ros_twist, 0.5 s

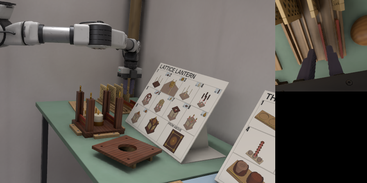R 834 95 92, -2 0 -100, 100 3 -2, 22. Base. Camera 160 -1197 420, 48 85 -22, 88 -47 9

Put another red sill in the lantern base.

twist: {linear: {x: 0.006, y: 0.007, z: -0.034}, angular: {x: 0.00, y: 0.00, z: 0.00}}
gripper: {position: 0.022}
cmd_vel: {linear: {x: 0.000, y: 0.000}, angular: {z: 0.000}}
